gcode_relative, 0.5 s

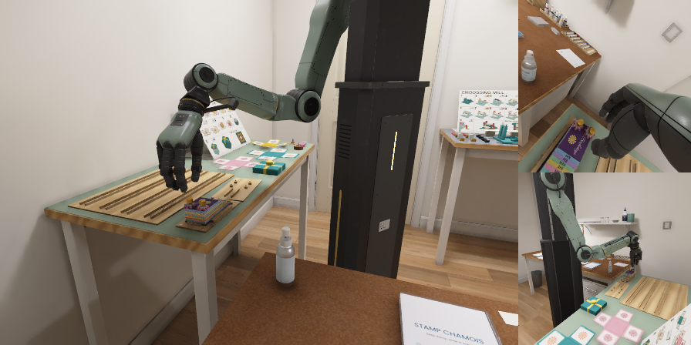R -27 545 114, 0 1 -100, -66 75 0, 47, tips 19 21 149, 31 88 150, 8 86 150, -14 48 79. Base. Camera -705 721 342, 84 -46 -30, -49 -87 -1

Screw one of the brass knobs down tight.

G91 G1 X-0.8 Y-0.1 Z-4.4 A-0.3 B0.2 C25.5 S23.0
M100 (thumb) 0.0 4.8 -0.9
M100 (index) 0.0 -8.9 0.1
M100 (middle) 0.0 -7.9 0.1
